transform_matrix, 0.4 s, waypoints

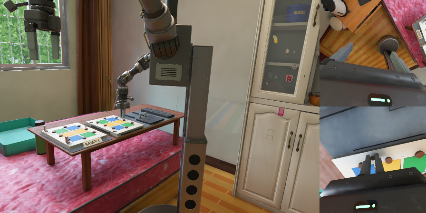R 389 -487 833, 0 0 -100, -81 59 0, 13. L 420 506 1311, 0 0 -100, 0 -100 0, 110. Base. Camera 45 1178 1337, 3 -97 -24, -100 -4 5
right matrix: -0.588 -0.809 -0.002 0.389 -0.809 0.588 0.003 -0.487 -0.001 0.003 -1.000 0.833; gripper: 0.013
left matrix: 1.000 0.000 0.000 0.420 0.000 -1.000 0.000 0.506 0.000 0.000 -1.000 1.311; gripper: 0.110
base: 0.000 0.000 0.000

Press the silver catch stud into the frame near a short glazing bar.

right matrix: -0.578 -0.816 -0.001 0.389 -0.816 0.578 0.002 -0.487 -0.001 0.002 -1.000 0.828; gripper: 0.000
